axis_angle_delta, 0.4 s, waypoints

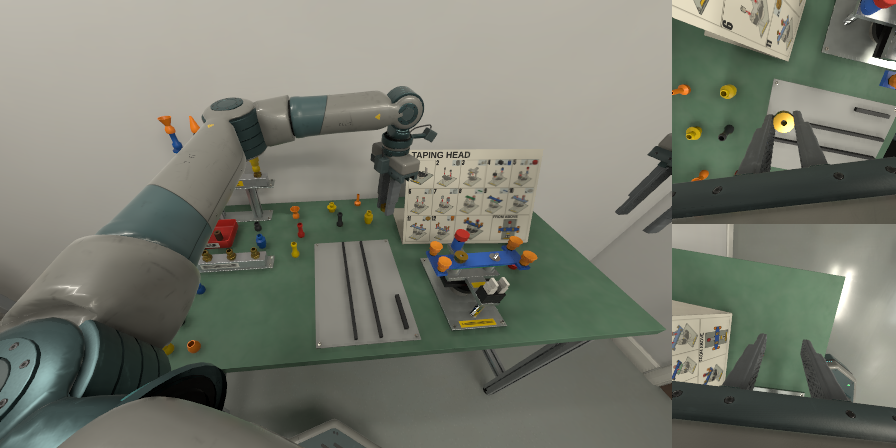R 773 -395 240, 0 0 -100, -86 -51 0, 50. L 657 138 172, 0 0 -100, -62 -78 0, 27. Base. Head 26 42. Camera 132 36 577, 66 33 -67, 44 -90 0

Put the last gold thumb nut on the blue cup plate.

right position: 0.0 0.0 0.0; rotation: 0.46 -0.88 0.11 0.1
left position: -0.9 -9.4 3.5; rotation: 0.00 0.01 1.00 49.8; gripper: 2.1
base: 0.0 0.0 0.0
